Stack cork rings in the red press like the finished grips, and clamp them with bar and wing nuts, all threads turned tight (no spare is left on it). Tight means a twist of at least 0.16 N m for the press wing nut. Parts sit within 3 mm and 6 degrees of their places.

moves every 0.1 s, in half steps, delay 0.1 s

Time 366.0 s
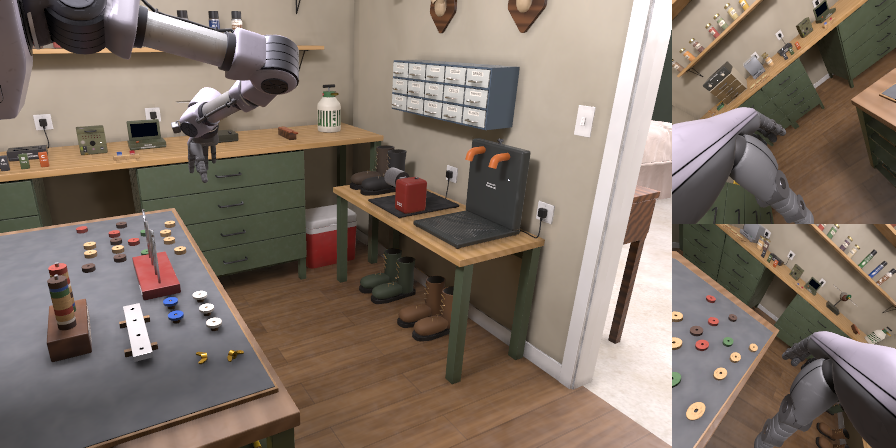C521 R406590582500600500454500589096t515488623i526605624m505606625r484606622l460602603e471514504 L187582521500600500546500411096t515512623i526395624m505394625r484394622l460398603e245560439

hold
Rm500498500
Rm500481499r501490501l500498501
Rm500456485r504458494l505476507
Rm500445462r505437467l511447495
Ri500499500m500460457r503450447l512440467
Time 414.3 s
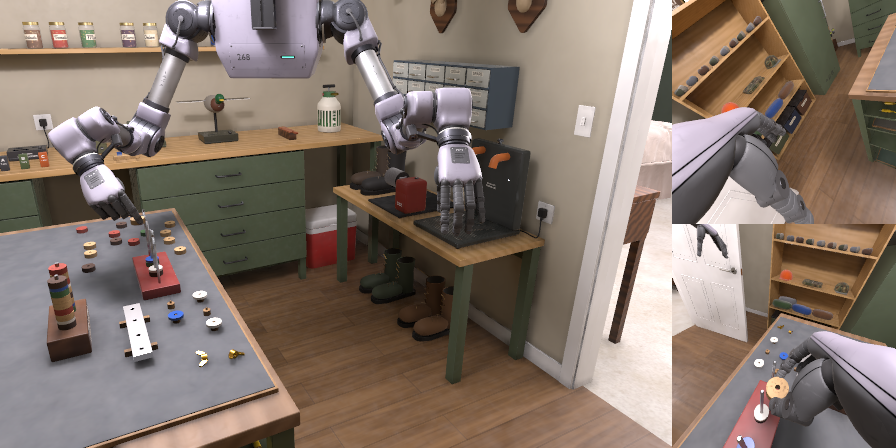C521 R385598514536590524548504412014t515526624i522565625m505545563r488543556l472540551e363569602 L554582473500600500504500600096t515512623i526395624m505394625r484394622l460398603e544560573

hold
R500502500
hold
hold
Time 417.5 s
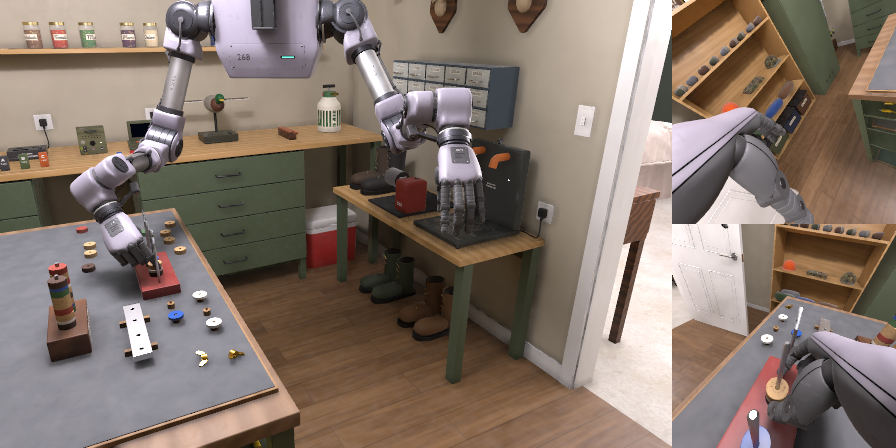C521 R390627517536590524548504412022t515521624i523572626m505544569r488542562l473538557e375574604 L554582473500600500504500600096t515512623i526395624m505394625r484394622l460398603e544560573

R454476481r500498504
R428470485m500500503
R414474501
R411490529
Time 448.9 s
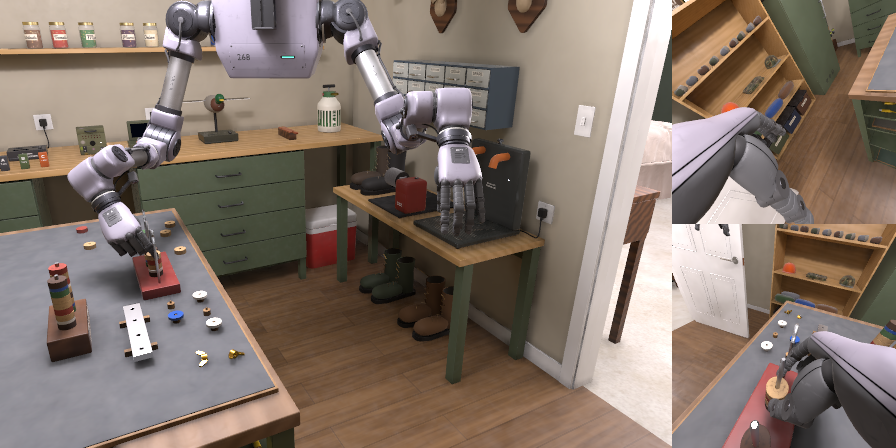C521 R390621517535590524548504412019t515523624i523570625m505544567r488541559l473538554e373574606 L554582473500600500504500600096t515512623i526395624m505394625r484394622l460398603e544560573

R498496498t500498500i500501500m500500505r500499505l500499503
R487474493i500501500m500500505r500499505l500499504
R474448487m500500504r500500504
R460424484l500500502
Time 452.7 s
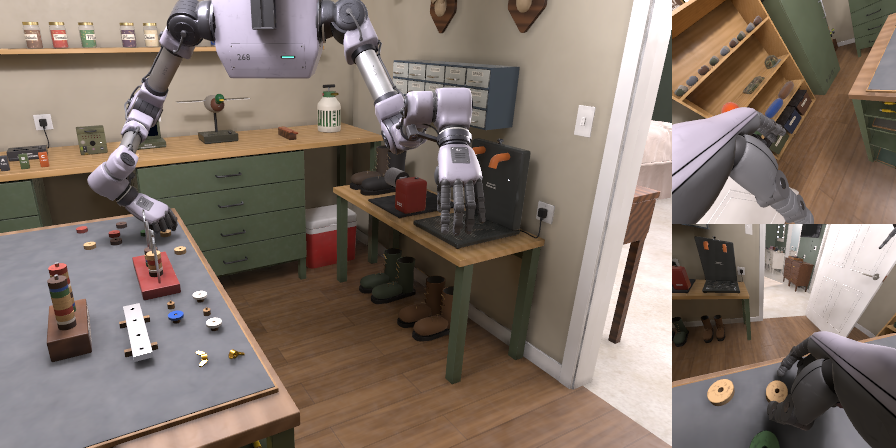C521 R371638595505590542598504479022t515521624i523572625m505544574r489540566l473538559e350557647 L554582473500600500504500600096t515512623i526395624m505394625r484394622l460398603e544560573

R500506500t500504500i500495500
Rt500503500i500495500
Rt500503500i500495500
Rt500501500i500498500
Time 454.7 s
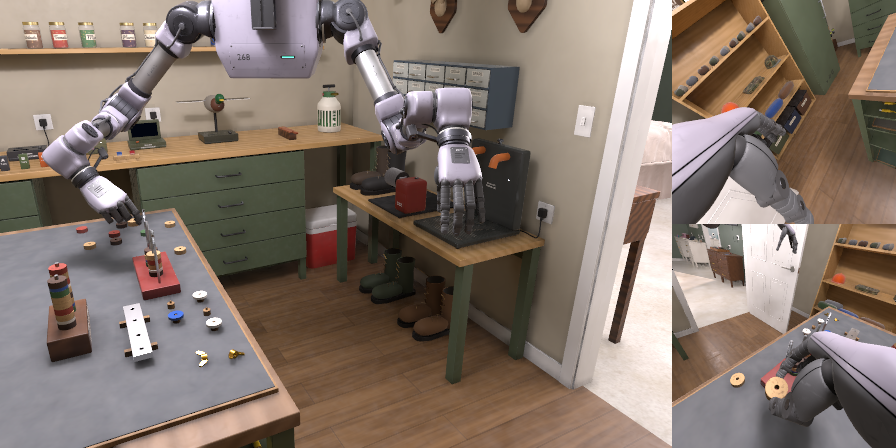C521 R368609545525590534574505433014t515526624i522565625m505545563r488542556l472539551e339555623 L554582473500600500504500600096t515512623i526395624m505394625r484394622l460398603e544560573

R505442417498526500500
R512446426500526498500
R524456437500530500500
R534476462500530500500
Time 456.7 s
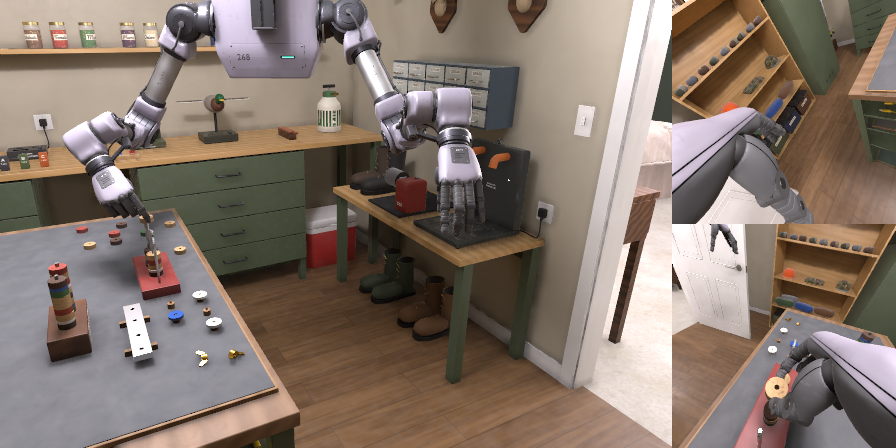C521 R383604530535591523547504412014t515526624i522565625m505545563r488542556l472540551e354566620 L554582473500600500504500600096t515512623i526395624m505394625r484394622l460398603e544560573

R500542500
R500554500
R500560500
R500552500
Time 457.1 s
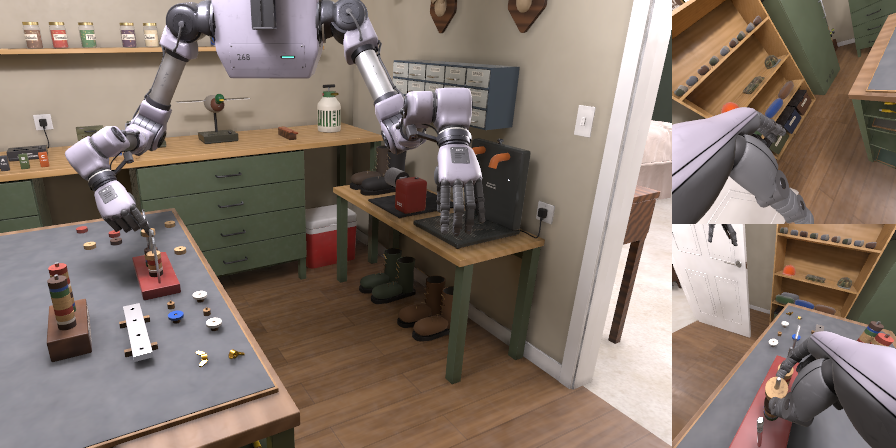C521 R383615530536590523547504412014t515526624i522565625m505545563r488542556l472540551e360569620 L554582473500600500504500600096t515512623i526395624m505394625r484394622l460398603e544560573

R500538500t501509498i499492498
R500522500t501503499i500497499
R500510500t500499500i500501500
hold
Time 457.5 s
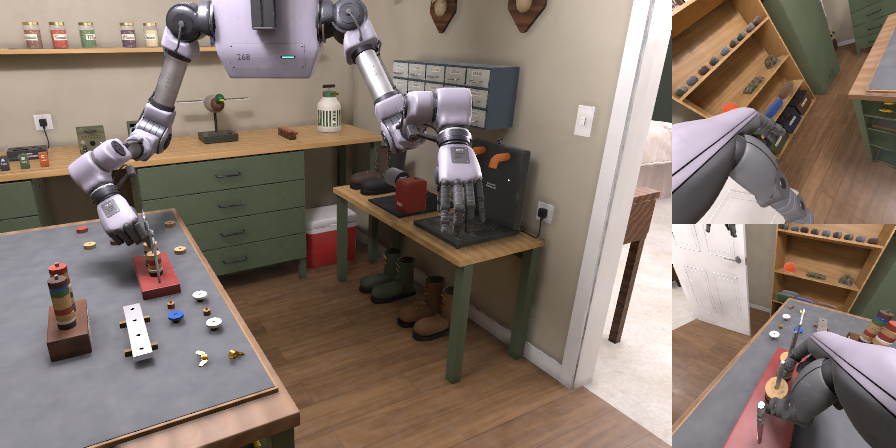C521 R383621530535591523547504412016t515525624i522566625m505545563r488542556l472540551e363570619 L554582473500600500504500600096t515512623i526395624m505394625r484394622l460398603e544560573

Rt500499500i500501500
R500500500t500499500
Rt500497500i500503500
Rt500497500
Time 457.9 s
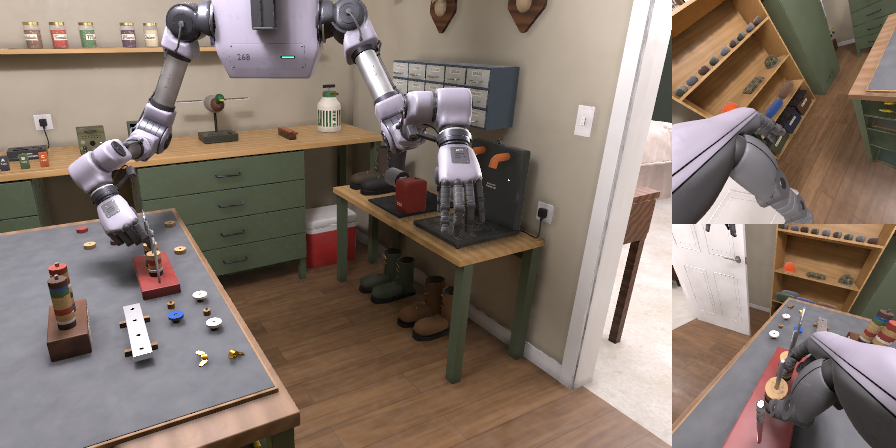C521 R383621530535591523547504412018t515523624i522568625m505545563r488542556l472540551e363570619 L554582473500600500504500600096t515512623i526395624m505394625r484394622l460398603e544560573

Ri500503500m500499503r500499502l500499502
R498496500i500502500m500499507r500499505l500499504
R494474497m500498507r500499506l500498506
R487450493i500501500m500500506r500499506
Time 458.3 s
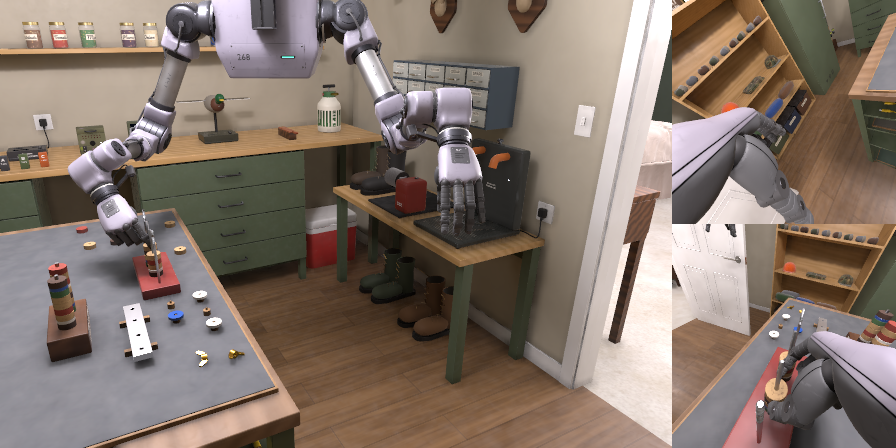C521 R383619530535591523547504412021t515521624i523571625m505543569r488541560l473538555e361570619 L554582473500600500504500600096t515512623i526395624m505394625r484394622l460398603e544560573

R483426488m500500505r500499505l500499504
R486412483500498500500r500499504l500500503
R505412469500494500500
R532426456500488498500
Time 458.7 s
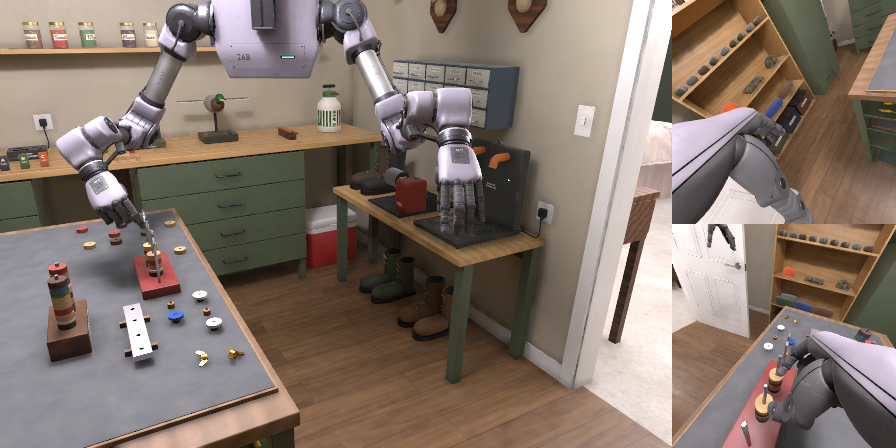C521 R381601526534591524549504413021t515521624i523572625m505543574r489540566l473537559e353565615 L554583473500600500504500600096t515512623i526395624m505394625r484394622l460398603e544560573

R559450446500484498500
R573478444500482500500
R585494443502480500500
R587498443500480500500
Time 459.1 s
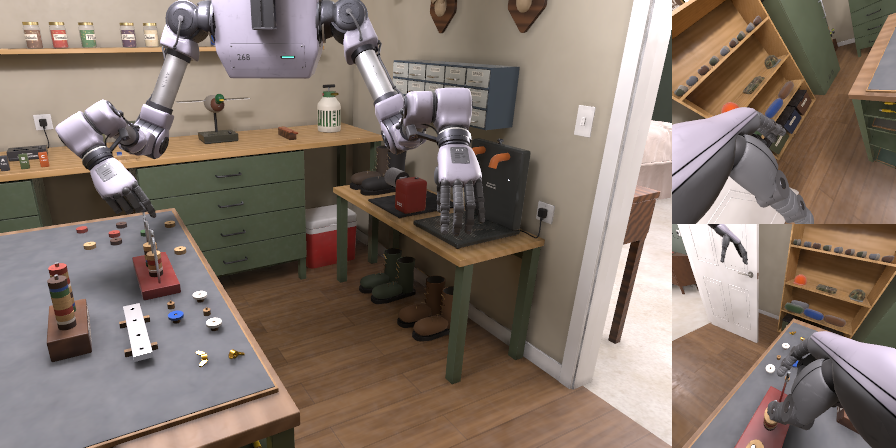C521 R396595514532590529560504420021t515521624i523572625m505543574r489540566l473538559e373571596 L554582473500600500504500600096t515512623i526395624m505394625r484394622l460398603e544560573

R585502443500480500500
R583510445500482502500
R577530448500484502500
R566552457498486500500
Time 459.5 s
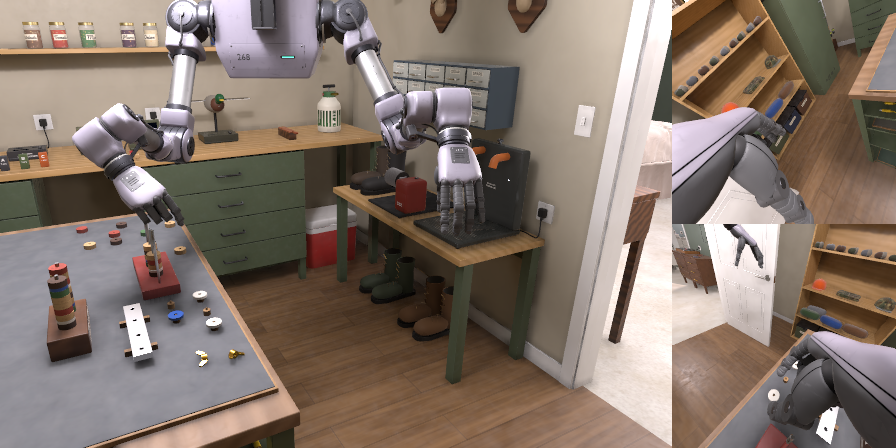C521 R413598502527590533571505429021t515521624i523572625m505543574r489540566l473538559e394569579 L554582473500600500504500600096t515512623i526395624m505394625r484394622l460398603e544560573

R547574469498490500500
R530590481498494500500
R511596493
R502598498
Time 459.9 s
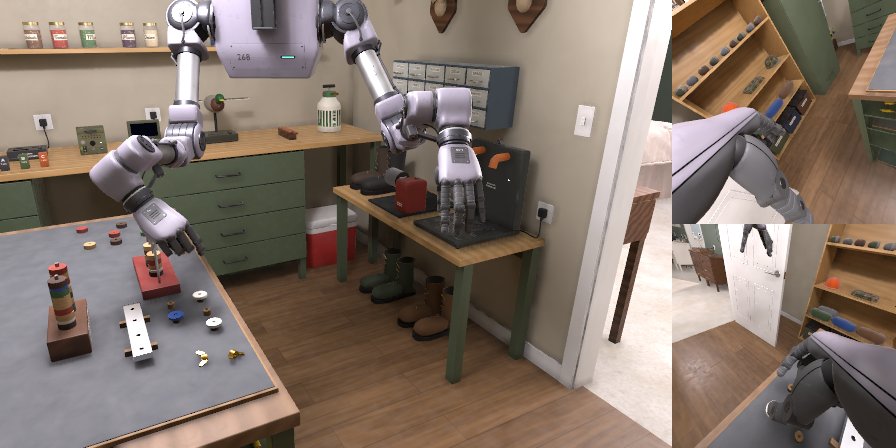C521 R421616497526590534575504434021t515521624i523572625m505543574r489540566l473538559e400566574 L554582473500600500504500600096t515512623i526395624m505394625r484394622l460398603e544560573

R496584502
R496560500
R496536500
R498516500
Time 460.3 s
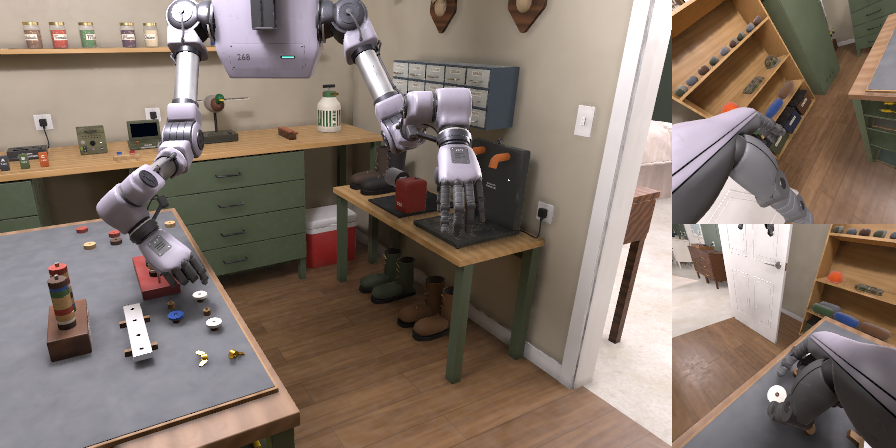C521 R421630497526590534575504433021t515521624i523572625m505543574r489540566l473538559e400565572 L554582473500600500504500600096t515512623i526395624m505394625r484394622l460398603e544560573

hold
hold
hold
R506514495
R511528491500498500500
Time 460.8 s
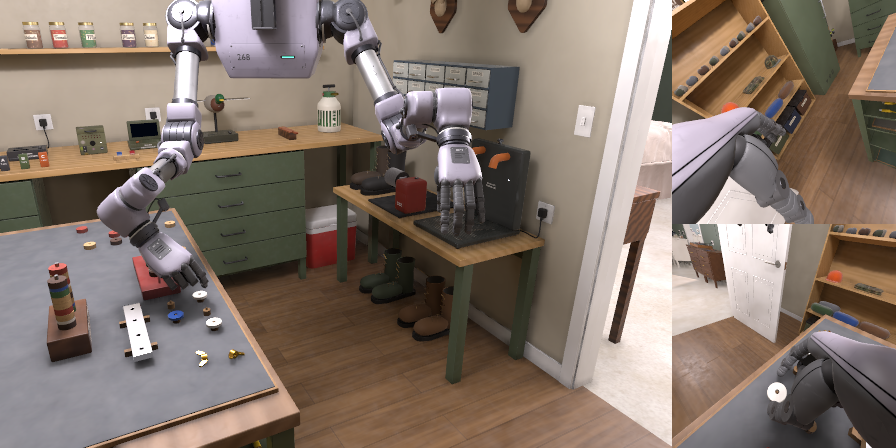C521 R421631497526591534574504433021t515521624i523572625m505543574r489540566l473538559e400564571 L554582473500600500504500600096t515512623i526395624m505394625r484394622l460398603e544560573

R509530491
R504526496t500501500i500499500
R500520498t500505500i500496500
R500510498i500496500
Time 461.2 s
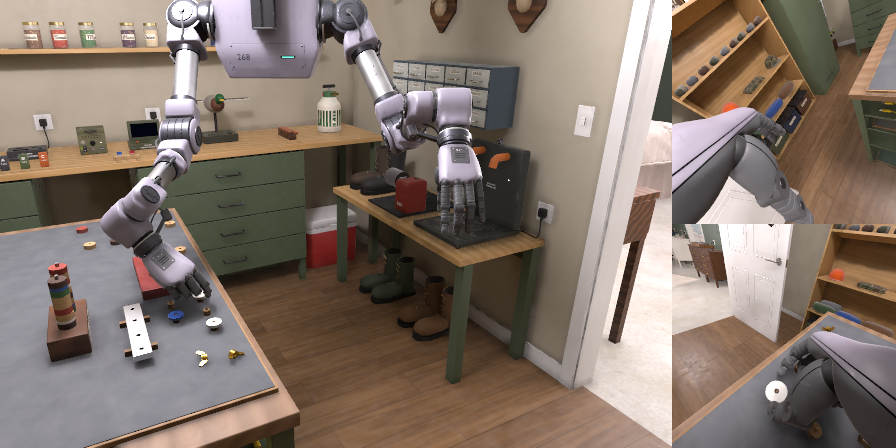C521 R422637496525590534575504434021t515522624i523571625m505543574r489540566l473538559e400561566 L554582473500600500504500600096t515512623i526395624m505394625r484394622l460398603e544560573

R498504498t500504500i500496500
Rt500499500i500496500
Ri500496500
Rt500503499i500497499
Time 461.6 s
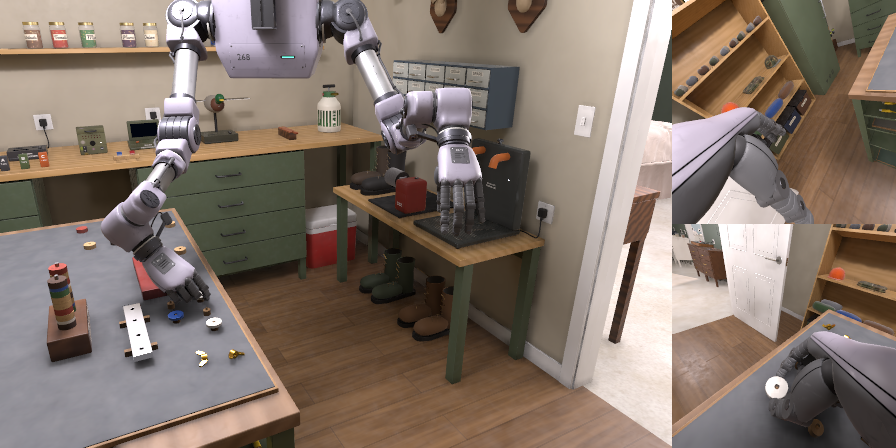C521 R422638496525591534575504434016t515524624i522567626m505543574r489540566l473538559e400560566 L554582473500600500504500600096t515512623i526395624m505394625r484394622l460398603e544560573

R500498502t501510498i500495498m500500498r500500498l500500498
R500492502t501514497i499492497m500500497r500500497
R502482500t501511498m500500497r500500497l500500497
R500460498i499490497m500500497r500500497
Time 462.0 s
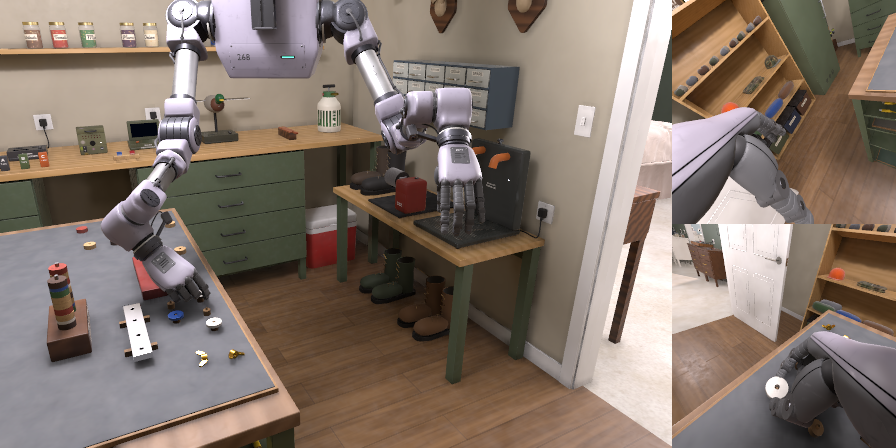C521 R422637496525591534575504434013t514527624i522566625m505543571r489540564l473538557e400562567 L554582473500600500504500600096t515512623i526395624m505394625r484394622l460398603e544560573

R500436500t502509498m500500497r500500497l500500498
R500412502502500500500m500500497r500500497l500500498
R500396500m500500497r500500497l500500498
R494390503
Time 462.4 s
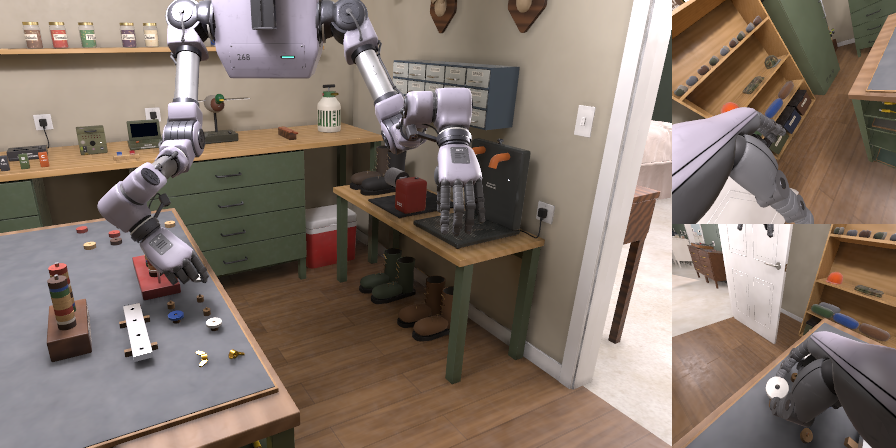C521 R422621496525591534575504434013t514527624i522566625m505543568r489540560l473538555e401565573 L554582473500600500504500600096t515512623i526395624m505394625r484394622l460398603e544560573

R487394511502502500500m500500497r500501497l500501498
R464408526502508500500
R442428542502514500500
R423462554502518498500t503510498m500501498r500501499l500501498
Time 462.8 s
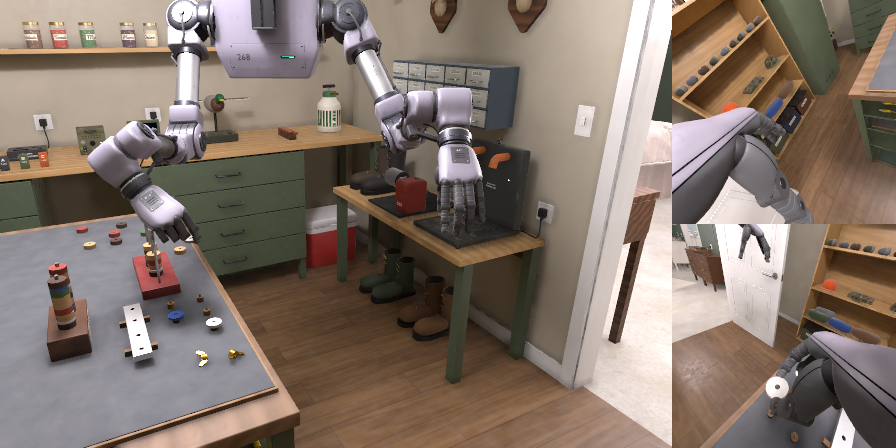C521 R417600500526591533572504430013t514527624i522566625m505543565r488541557l473538553e396569579 L554582473500600500504500600096t515512623i526395624m505394625r484394622l460398603e544560573

R412488561502520498500
R410504566502518500500
R410510566500520500500
R408512566500520498500
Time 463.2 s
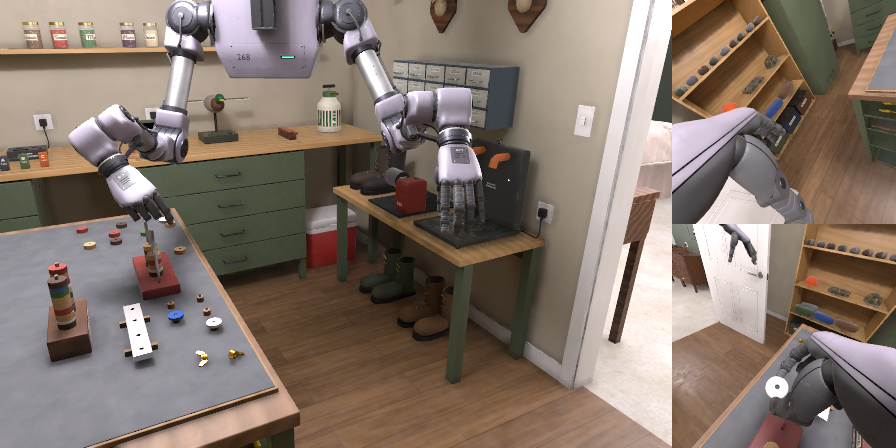C521 R398597513530591529561505421013t515527624i522566625m505544563r488542556l472539551e374572598 L554582473500600500504500600096t515512623i526395624m505394625r484394622l460398603e544560573

R412512563502518498500
R425506554502516500500
R442504544500514500500
R468504523
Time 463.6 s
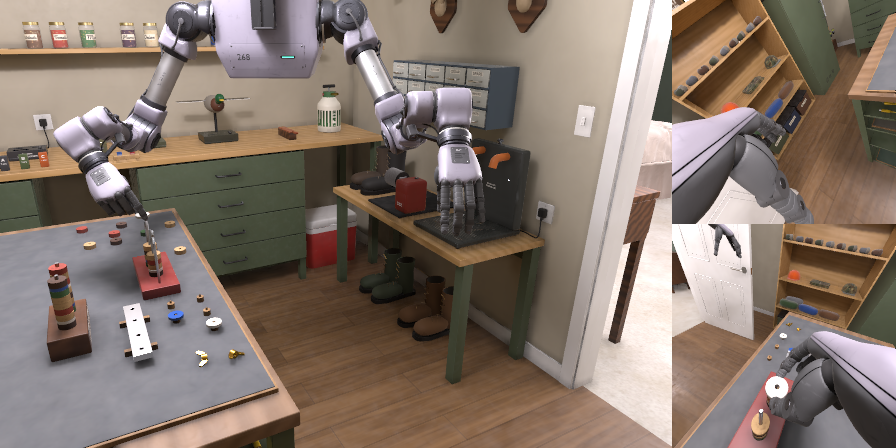C521 R381599526534591525550505413013t515527624i522566625m505544563r488542556l472539551e350564616 L554582473500600500504500600096t515512623i526395624m505394625r484394622l460398603e544560573

R489506507
R500504500500502500500
hold
hold
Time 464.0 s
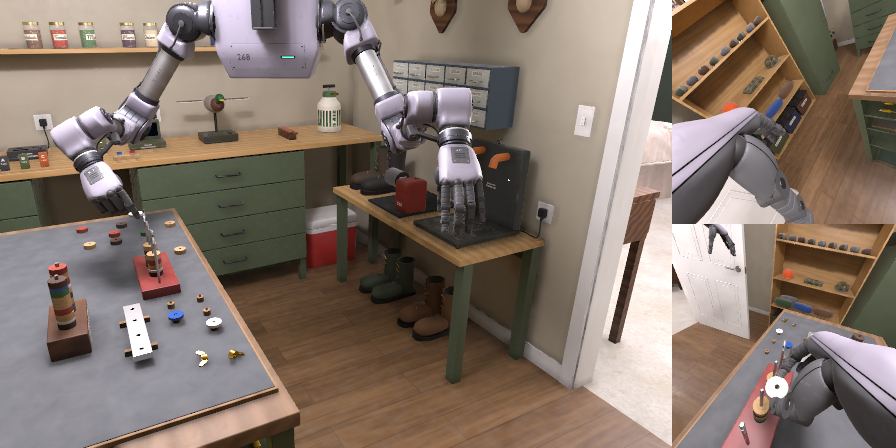C521 R378600528535591523547504412013t515527624i522566625m505544563r488542556l472539551e348562618 L554582473500600500504500600096t515512623i526395624m505394625r484394622l460398603e544560573

hold
hold
hold
R513502507
R523506512
